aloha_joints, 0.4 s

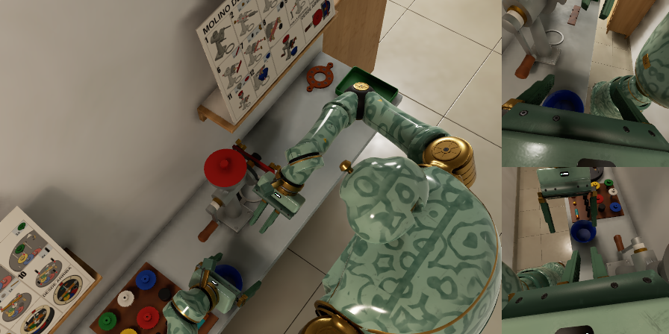R joints 78 23 -67 128 -139 86 -19, 382 70 1002, 15 67 -73, 98 -2 18, 20. L joints 110 78 -119 128 -64 47 -80, 371 181 931, 0 -78 -62, -100 0 1, 110. Torso joints 269. Base. Camera -7 464 2315, 33 -34 -88, -79 -61 -7
[1.914, 1.355, -2.071, 2.236, -1.111, 0.817, -1.397, 1.00, 1.367, 0.395, -1.175, 2.233, -2.431, 1.500, -0.334, 0.19, 0.269, 0.000, 0.000, 0.000]

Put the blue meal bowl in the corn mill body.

[1.911, 1.353, -2.071, 2.234, -1.109, 0.815, -1.400, 1.00, 1.159, 0.390, -1.273, 2.126, -2.427, 1.185, -0.670, 0.19, 0.270, 0.000, 0.000, 0.000]
